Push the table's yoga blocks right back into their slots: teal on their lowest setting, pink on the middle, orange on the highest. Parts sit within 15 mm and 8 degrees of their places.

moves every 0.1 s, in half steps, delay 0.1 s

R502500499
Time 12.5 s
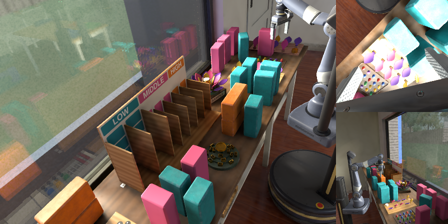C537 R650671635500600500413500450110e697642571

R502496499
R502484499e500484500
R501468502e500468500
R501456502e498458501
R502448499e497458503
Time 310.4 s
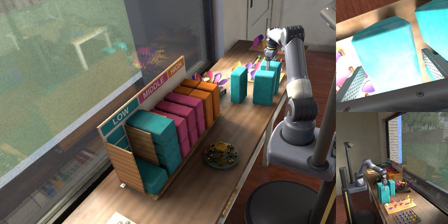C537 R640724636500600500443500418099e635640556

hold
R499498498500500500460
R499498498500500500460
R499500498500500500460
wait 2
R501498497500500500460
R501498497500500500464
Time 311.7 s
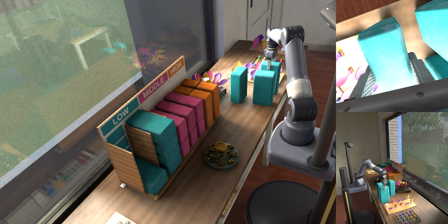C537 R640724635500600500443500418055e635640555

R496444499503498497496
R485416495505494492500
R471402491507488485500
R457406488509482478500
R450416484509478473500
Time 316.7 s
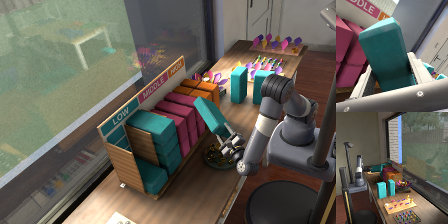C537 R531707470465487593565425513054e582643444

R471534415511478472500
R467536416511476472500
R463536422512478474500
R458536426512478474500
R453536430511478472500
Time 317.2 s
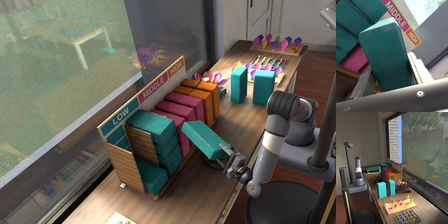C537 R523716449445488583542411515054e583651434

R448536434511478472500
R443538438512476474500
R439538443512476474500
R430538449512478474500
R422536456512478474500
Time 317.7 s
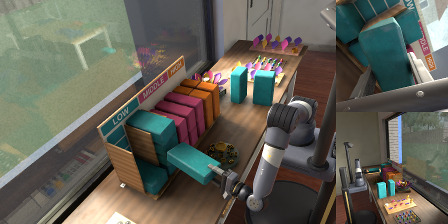C537 R508727430427497568515402511054e581660428

R426532467511480477500
R446520481507486485500
R468510493504490492500
hold
hold
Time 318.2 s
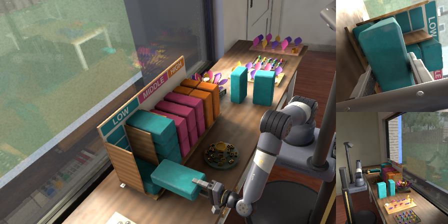C537 R492735421417505556496400503054e575666429

hold
hold
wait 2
R499498504
hold
R501498504
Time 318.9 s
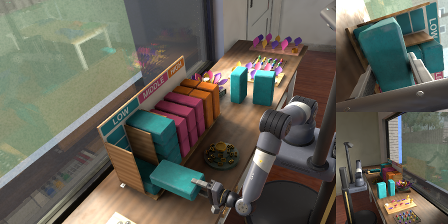C537 R492735422417505556496400503054e575666429

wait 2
R493500509
R482502515
R474504522
R470506524
R469506526
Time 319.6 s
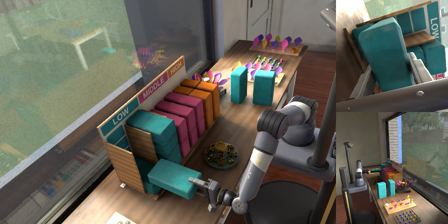C537 R487736425417505556496400503054e572667432

R469506526
R468506524501500502500
R470506522
R463504528
R452504537
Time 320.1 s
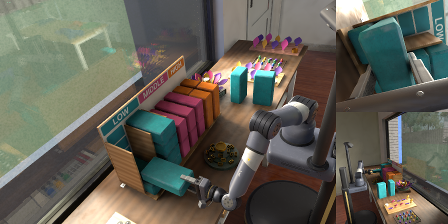C537 R478738431417505556496400503054e566671436

R443504542
R435506545
R432506548
R434506547
R445506541
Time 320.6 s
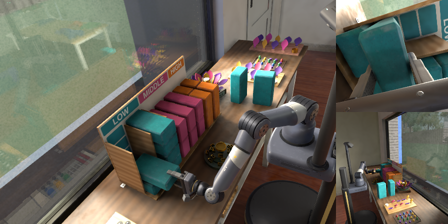C537 R462739442417505556496400503054e559676443

R457508533
R475508520
R490506508500500500539
R499502503
hold
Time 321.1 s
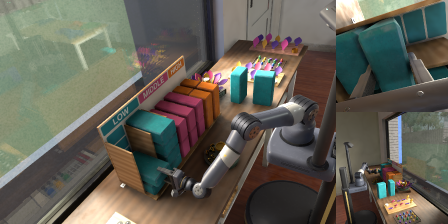C537 R451742449417505556496400503055e554681448

hold
hold
hold
hold
hold
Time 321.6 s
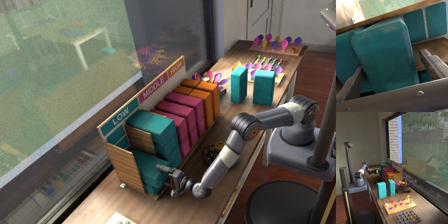C537 R451742449417505556496400503093e553682448

R504498499
R516498492
R530498483
R540500477
R544496474
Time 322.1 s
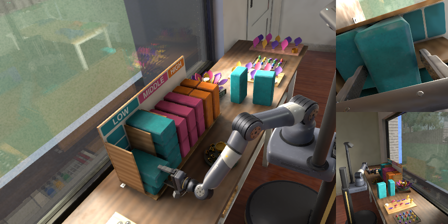C537 R454742447417505556496400503093e555680446

R530478483
R509460495
R492458507
R482466515
R477482519
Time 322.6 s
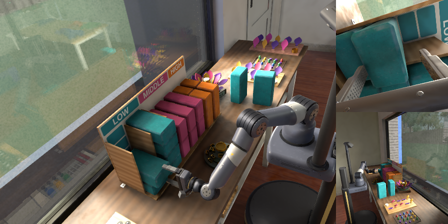C537 R459735444417505556496400503093e558673445

R475494520
R475498520
R476498517
R480498516
R488498513
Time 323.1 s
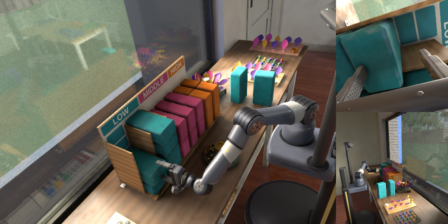C537 R452734448417505556496400503093e556675448

R494498506
hold
hold
hold
hold
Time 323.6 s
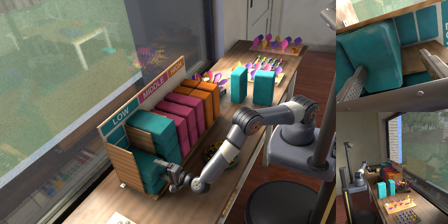C537 R451734449417505556496400503093e555676449

R515490495
R531478487499500504500
R557460488494506513500
R575446502491512522513
R575446519489514529500
R564452536488514532500
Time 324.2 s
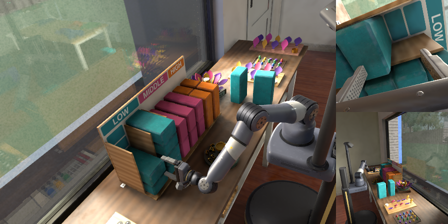C537 R463725448420498560508401508103e561665446

R557456545487516535500
R553460551487516535500
R551464554487514535500
R550462556487514535500
R547466559489516534500
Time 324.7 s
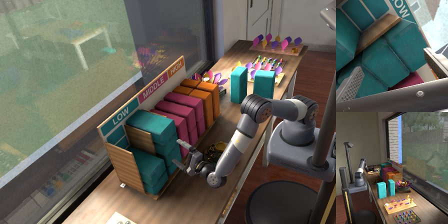C537 R478714461431483571540410517106e564658449

R546468562489516534500
R547470564487516535500
R547470564487514535500
R545470566489514534500
R545472566489514534500
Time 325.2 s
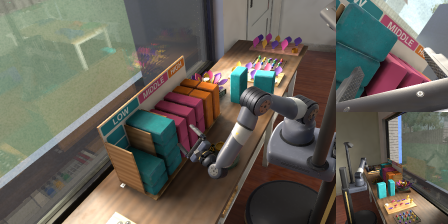C537 R490706478449473582568430519106e564653456

R543476565489516534500
R542478568489516534500
R540478570491514533500
R540478570491514533500
R540482570491514535500
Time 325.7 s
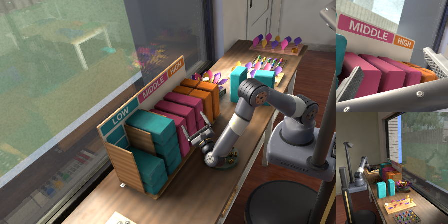C537 R500700495468468589587454515106e563649462

R539484571491514535500
R537486572491516533500
R537486574491516535500
R539486571491516535500
R538488569493514534500
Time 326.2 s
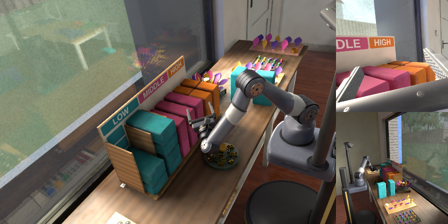C537 R510696514491469595599486505106e563646473

R536490570493514534500
R535492568493516534500
R536492564495518534500
R538492563497518533500
R537494561497516533500
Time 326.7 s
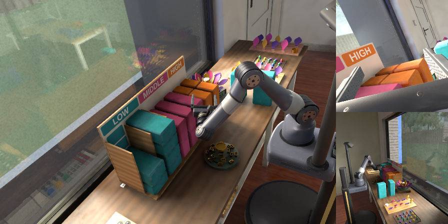C537 R520694533515476596598518490106e564642484

R538494557497518533500
R537494555500518534500
R536496553499518532500
R537496550499520532500
R537496548501520532500
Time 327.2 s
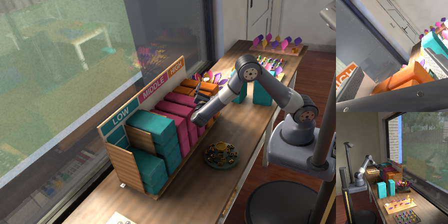C537 R530692550539487591582550472106e566639495

R539498548503522531500
R537498544503522531500
R537498542503522531500
R536500540503522531500
R533502539503522531500
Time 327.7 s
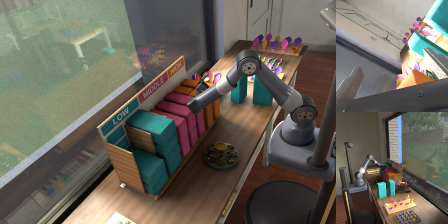C537 R539692562557498582559570460106e568638503

R533500537505522530500
R534502535504522528500
R534504535504524528500
R531504533505524530500
R531504533505524530500
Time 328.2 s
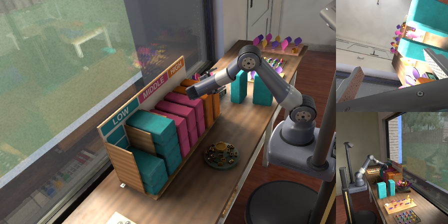C537 R547693572572514568528584453106e572637511

R531504531506524528500
R530504530506524528500
R530506530504524528500
R530504530504524528500
R527506528506526528500
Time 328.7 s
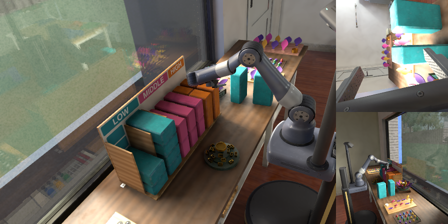C537 R555695581580533551492589455106e576636518

R527506528506526528500
R527506528506524528500
R527506528506524528500
R525506527505526526500
R525506527505526526500
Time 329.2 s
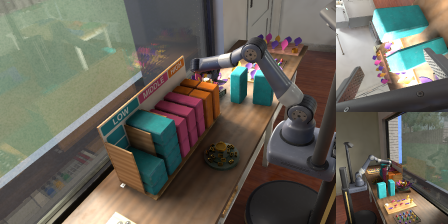C537 R562696589579552534459584465106e581635525

R525508527506526528500
R525508527506526528500
R525508527505526526500
R523506528505524526500
R524506530506526528500
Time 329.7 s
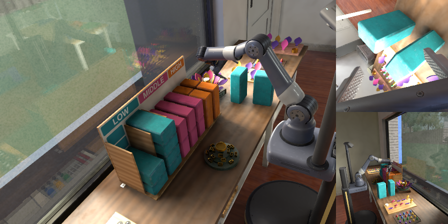C537 R569699597568571516430570485106e589634533

R523506528506526528500
R523506528506526528500
R523506528505526526500
R521506529505528526500
R521506529506528528500
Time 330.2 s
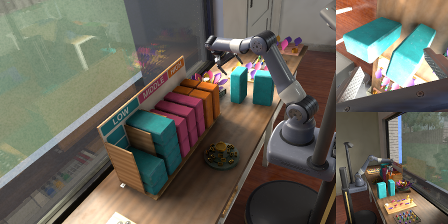C537 R574701605551586505414550508106e596634538

R521506529505526526500
R519506529505526526500
R520506531505528526500
R520504531505528526500
R519504529505526526500
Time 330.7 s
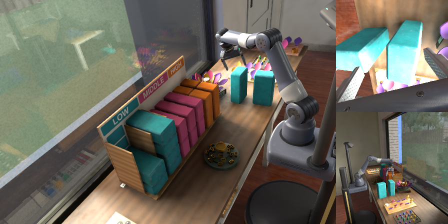C537 R579703613530595499410529531106e603633541

R517504530505526526500
R517502530505526526500
R517502530507526525500
R513500523505520519500
R507498514502514512500
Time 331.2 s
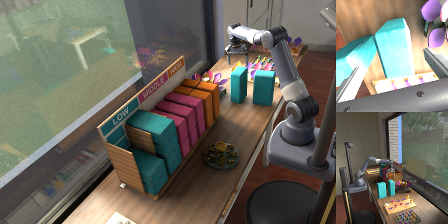C537 R583704622506600499416505554106e610633545

R503498508502506506500
hold
hold
hold
hold
R501500496
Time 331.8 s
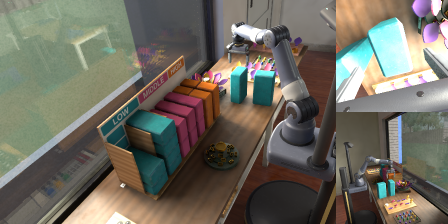C537 R584704624500600500419500559106e612633545

R502500493
hold
hold
hold
R502518499
R505538502
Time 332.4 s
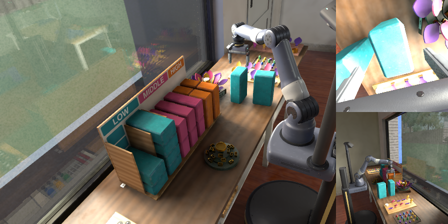C537 R584704624500600500419500559106e612633545

R506552504
R506558504
R505558502
R504552501501500502494
R502538499
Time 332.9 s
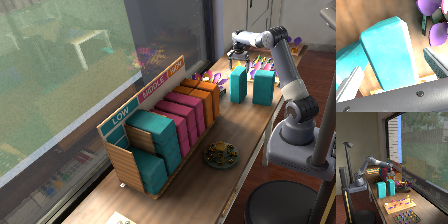C537 R586718625500600500419500559106e612635548

R502520499
R501508497
hold
hold
R500498500500498500460
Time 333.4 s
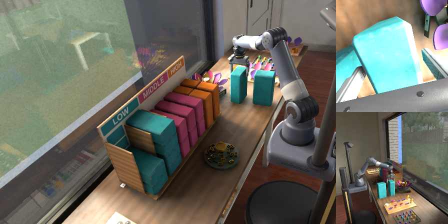C537 R586724625500600500419499559100e612637550

R500498500500498500460
R501498497500500500460
R501498497500500500464
hold
hold
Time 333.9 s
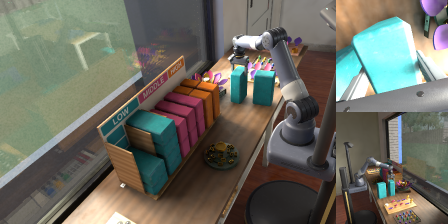C537 R586724625500600500419499559069e612637550

hold
hold
R501500497
R501486497
R501468497500500500497
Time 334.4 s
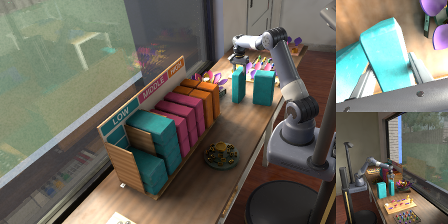C537 R586723625500600500419500559055e612636549

R501444496
R497426491501500502500
R494418483502500506500
R494416477503498508500
R492418471503498508500
